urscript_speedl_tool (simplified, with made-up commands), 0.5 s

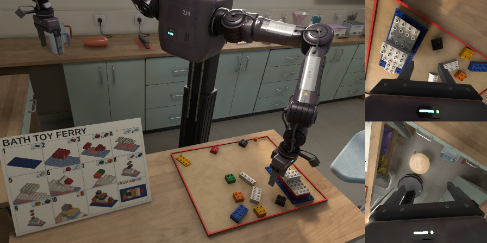R -511 417 1068, 0 100 0, -80 0 61, 110. L 408 701 675, 0 100 1, -73 0 -68, 63. Base. Camera 779, 5 57 82, 100 -8 0

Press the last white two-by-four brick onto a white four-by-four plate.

right: speedl(in_tool([0.000, 0.000, 0.000, 0.00, 0.00, 0.00]), a=5)
right: rq_move(0)
left: speedl(in_tool([-0.044, 0.147, 0.044, 0.00, 0.01, -0.78]), a=5)
left: rq_move(109)
set_base([0.000, 0.000, 0.000])
